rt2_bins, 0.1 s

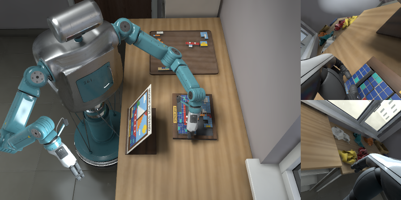R 474 -330 230, 0 0 -100, 100 0 0, 96, tips 15 -12 123, 21 106 124, 4 106 125. L 610 230 28, -1 -2 -100, -71 70 -1, 9, tips 18 -30 107, 18 -63 108, 7 -44 63. Base. Camera 1015 -354 1299, -45 36 -82, 65 76 -2

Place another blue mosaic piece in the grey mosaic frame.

0 128 128 128 128 128 128 0 128 128 128 128 128 128 128 128 128 127 128 127 128 128 128 255 128 128 128 128 128 128 128 128 128 128 128 128
